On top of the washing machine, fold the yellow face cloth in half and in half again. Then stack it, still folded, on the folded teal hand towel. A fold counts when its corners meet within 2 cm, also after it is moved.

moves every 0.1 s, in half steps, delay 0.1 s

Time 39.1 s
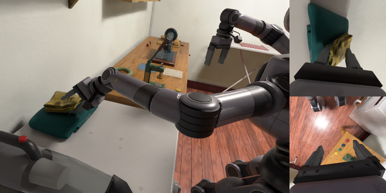C530 R595567462500600500416500447094e663526483 L443598388426564518438423516050e536555329

L540486491
L542484489500500500509
L540480491
L538474491500500498519
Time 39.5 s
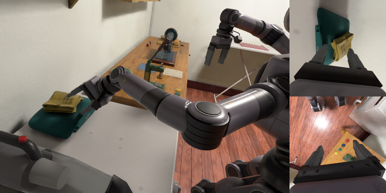C530 R595567462500600500415500447094e663526483 L450595386425564518438423515065e540558323

L538462491
L538454491500500500510
L532458493
L522468495
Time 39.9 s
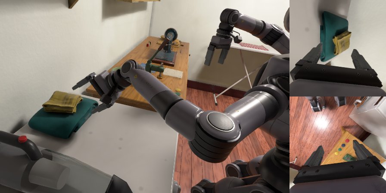C530 R595567462500600500415500447094e663526483 L458587384425564518438423515094e544560318

L512484496
L504494500
hold
hold
